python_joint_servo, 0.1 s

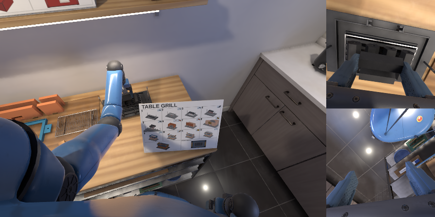R joints -1 -44 143 0 -99 1, 174 -213 930, 0 0 -100, 0 100 0, 94. L joints 18 38 68 0 -106 13, 620 390 992, 0 0 -100, -51 86 0, 80. Torso joints 763. Base. Camera 101 18 1679, 57 14 -81, 24 -97 0
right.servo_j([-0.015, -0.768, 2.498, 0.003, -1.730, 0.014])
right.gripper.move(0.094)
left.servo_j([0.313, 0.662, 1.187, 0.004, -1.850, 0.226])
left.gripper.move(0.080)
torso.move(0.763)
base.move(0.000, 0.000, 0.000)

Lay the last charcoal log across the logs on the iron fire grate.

right.servo_j([-0.017, -0.769, 2.498, 0.003, -1.730, 0.016])
left.servo_j([0.313, 0.661, 1.178, 0.004, -1.840, 0.227])
left.gripper.move(0.074)
